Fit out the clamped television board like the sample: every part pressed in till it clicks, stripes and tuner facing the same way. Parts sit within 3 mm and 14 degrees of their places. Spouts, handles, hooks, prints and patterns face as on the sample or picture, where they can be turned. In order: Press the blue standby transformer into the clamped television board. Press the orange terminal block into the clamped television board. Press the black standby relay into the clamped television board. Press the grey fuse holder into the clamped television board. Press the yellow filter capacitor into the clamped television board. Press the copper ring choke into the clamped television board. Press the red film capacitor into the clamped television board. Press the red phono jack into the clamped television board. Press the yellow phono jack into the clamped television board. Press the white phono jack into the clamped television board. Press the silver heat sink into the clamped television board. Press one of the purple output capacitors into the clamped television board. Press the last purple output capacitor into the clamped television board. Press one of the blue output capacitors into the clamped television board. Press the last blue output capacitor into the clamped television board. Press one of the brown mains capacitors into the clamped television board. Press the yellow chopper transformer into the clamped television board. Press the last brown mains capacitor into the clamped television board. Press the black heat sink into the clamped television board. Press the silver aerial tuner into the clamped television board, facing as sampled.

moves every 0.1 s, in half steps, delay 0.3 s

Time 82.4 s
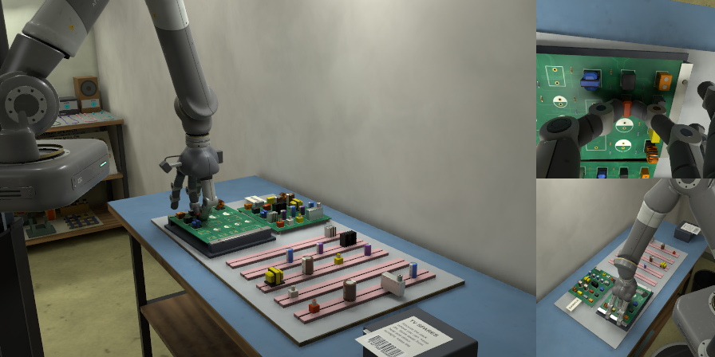C516 R454611573497600506445493583004t500487673i530595676m500514677r470597676e433452536

R496506499e500502500
R498504499
R498504499
hold
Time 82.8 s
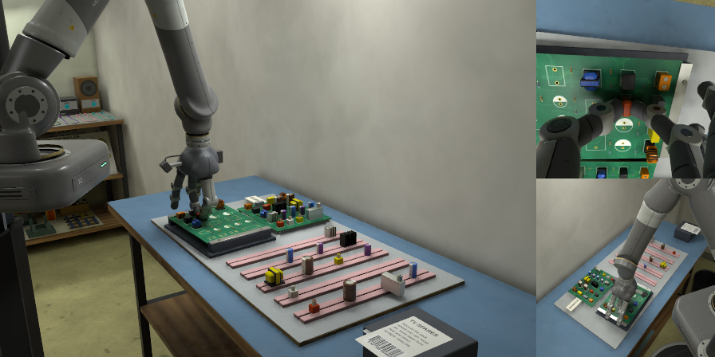C516 R454610573496600506445493583004t500486674i530595676m500513678r470597676e432452535

hold
R499502498t500511496m500481492
R499500498t500501500m500499500
Rt500499500m500501500
R500500500t500498500m500502500
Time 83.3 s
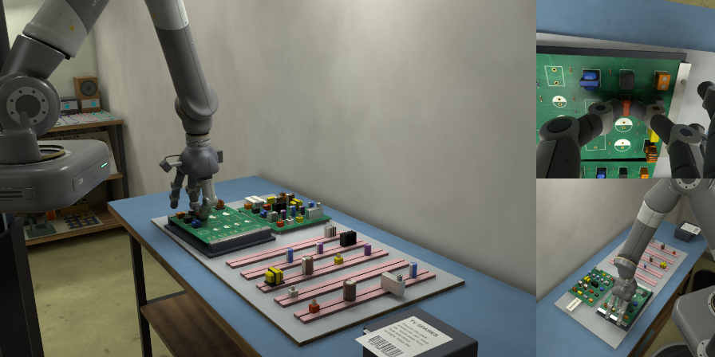C516 R454610573496600506445492583006t500485675i530595676m500514678r470597676e432452535

R498500501t500496499m500503499
R498496501
R501484498
R507472488500502500500t500499500i500510495m500502500r500509495
R520472463500512500500t500499501i500517491r500516490
R537478435500522500500t500498501i500517490r500516490
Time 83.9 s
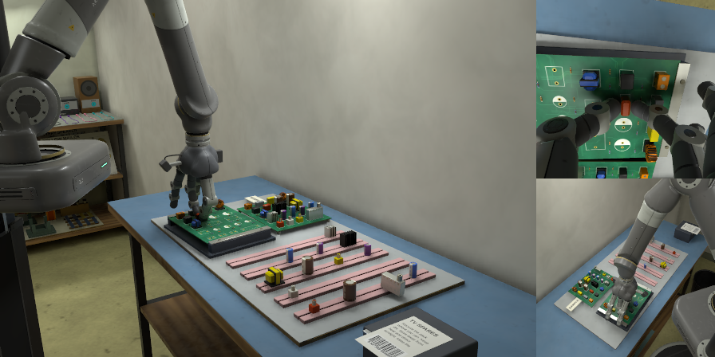C516 R454609573496600506445493583014t500481674i530595676m500518678r470597676e430451534

R548488417500532500500i500516489r500516489
R550496410498538501500t500499501i500513490r500513490
R550500408498542501500i500510492
R552500409498542499500r500505496
